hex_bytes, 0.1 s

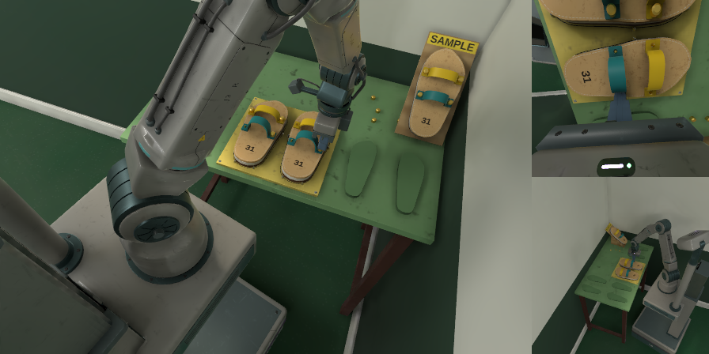R 159 643 554, 0 100 0, 35 -1 94, 0. Base. Camera 700, 3 82 58, 100 -3 0

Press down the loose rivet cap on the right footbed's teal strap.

800800800800800800FF3800800800
